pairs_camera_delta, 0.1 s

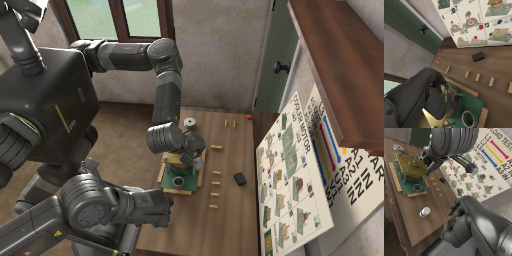R -93 221 606, 3 71 70, 89 -33 30, 9, tips 17 30 106, 18 65 108, 6 43 74, -10 40 66, -21 39 59. L 3 104 804, -6 65 76, -68 53 -51, 2, tips 18 -33 106, 18 -57 108, 7 -43 67, -9 -40 59, -21 -40 53. Base. Camera 744, -3 -71 -70

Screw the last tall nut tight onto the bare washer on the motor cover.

R: position x=+0 y=+0 z=+0 rotation rx=-0.1 ry=+0.0 rz=+0.0 grip=+1 thumb thumb_x=+0 thumb_y=+0 thumb_z=+0 index index_x=+1 index_y=+1 index_z=+0 middle middle_x=+0 middle_y=+0 middle_z=+0 ring ring_x=+0 ring_y=+0 ring_z=+0 little little_x=+0 little_y=+0 little_z=+0 | L: position x=+2 y=+0 z=+0 rotation rx=+1.0 ry=+20.7 rz=+20.6 grip=-2 thumb thumb_x=+0 thumb_y=-7 thumb_z=-3 index index_x=+2 index_y=+9 index_z=-5 middle middle_x=+0 middle_y=+0 middle_z=-3 ring ring_x=-1 ring_y=-1 ring_z=-2 little little_x=+0 little_y=-1 little_z=-2 | base forward=+0 left=+0 turn_left=+0.0
